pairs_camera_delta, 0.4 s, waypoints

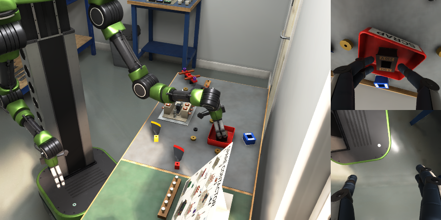R -543 323 1535, 0 84 55, 61 44 -66, 126, tips 0 -75 146, 12 74 147, -12 74 147. L 265 99 1472, 32 82 48, 8 -52 85, 52, tips 0 35 145, 12 -34 146, -12 -34 147. Base. Camera 1732, 2 -81 -58

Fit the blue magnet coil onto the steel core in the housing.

R: position x=+0 y=+0 z=+0 index index_x=+0 index_y=+0 index_z=+0 middle middle_x=+0 middle_y=+0 middle_z=+0 | L: position x=+29 y=-71 z=-55 rotation rx=-0.3 ry=+12.6 rz=+9.1 grip=+1 thumb thumb_x=+0 thumb_y=+0 thumb_z=+0 index index_x=+0 index_y=+0 index_z=+0 middle middle_x=+0 middle_y=+0 middle_z=+0 | base forward=+0 left=+0 turn_left=+0.0
